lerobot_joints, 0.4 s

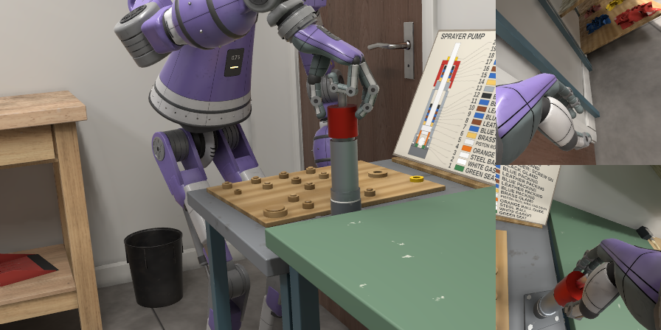R joints 90 42 -48 71 73 -69 -16, 648 -249 968, 0 -1 -100, 83 56 -1, 47, tips 14 15 124, 24 78 125, 6 78 125, -10 40 64. L joints 17 30 -59 46 -92 -26 152, 197 276 435, 0 0 -100, -100 1 0, 34, tips 15 -22 124, 21 -72 125, 4 -71 126, -12 -72 122. Torso joints 431. Base. Camera 1365 -990 1121, -78 59 -22, 62 78 -7
{"right_j1.pos": 89.7, "right_j2.pos": 41.7, "right_j3.pos": -48.0, "right_j4.pos": 71.2, "right_j5.pos": 72.7, "right_j6.pos": -69.5, "right_j7.pos": -16.0, "right_grip.pos": 49, "right_thumb_x.pos": 14.2, "right_thumb_y.pos": 15.4, "right_thumb_z.pos": 124.4, "right_index_x.pos": 23.7, "right_index_y.pos": 78.1, "right_index_z.pos": 125.4, "right_middle_x.pos": 5.7, "right_middle_y.pos": 77.5, "right_middle_z.pos": 125.4, "right_ring_x.pos": -9.9, "right_ring_y.pos": 40.5, "right_ring_z.pos": 63.7, "left_j1.pos": 17.3, "left_j2.pos": 29.5, "left_j3.pos": -59.1, "left_j4.pos": 46.5, "left_j5.pos": -92.2, "left_j6.pos": -25.7, "left_j7.pos": 152.3, "left_grip.pos": 36, "left_thumb_x.pos": 15.2, "left_thumb_y.pos": -22.3, "left_thumb_z.pos": 124.4, "left_index_x.pos": 21.0, "left_index_y.pos": -71.8, "left_index_z.pos": 125.3, "left_middle_x.pos": 4.1, "left_middle_y.pos": -71.4, "left_middle_z.pos": 125.6, "left_ring_x.pos": -12.4, "left_ring_y.pos": -72.1, "left_ring_z.pos": 121.6, "t1.pos": 431.2, "forward.pos": 0.0, "left.pos": 0.0, "turn_left.pos": 0.0}

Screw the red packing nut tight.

{"right_j1.pos": 98.9, "right_j2.pos": 30.7, "right_j3.pos": -46.5, "right_j4.pos": 40.8, "right_j5.pos": 88.0, "right_j6.pos": -84.6, "right_j7.pos": -65.9, "right_grip.pos": 49, "right_thumb_x.pos": 14.0, "right_thumb_y.pos": 15.6, "right_thumb_z.pos": 124.4, "right_index_x.pos": 23.7, "right_index_y.pos": 77.4, "right_index_z.pos": 125.4, "right_middle_x.pos": 5.7, "right_middle_y.pos": 76.7, "right_middle_z.pos": 125.4, "right_ring_x.pos": -9.9, "right_ring_y.pos": 40.7, "right_ring_z.pos": 64.8, "left_j1.pos": 17.3, "left_j2.pos": 29.6, "left_j3.pos": -59.0, "left_j4.pos": 46.6, "left_j5.pos": -92.2, "left_j6.pos": -25.7, "left_j7.pos": 152.2, "left_grip.pos": 36, "left_thumb_x.pos": 14.8, "left_thumb_y.pos": -22.5, "left_thumb_z.pos": 124.9, "left_index_x.pos": 20.9, "left_index_y.pos": -71.2, "left_index_z.pos": 125.4, "left_middle_x.pos": 4.1, "left_middle_y.pos": -71.5, "left_middle_z.pos": 125.6, "left_ring_x.pos": -12.5, "left_ring_y.pos": -72.5, "left_ring_z.pos": 121.7, "t1.pos": 431.2, "forward.pos": -0.1, "left.pos": -0.1, "turn_left.pos": 0.0}
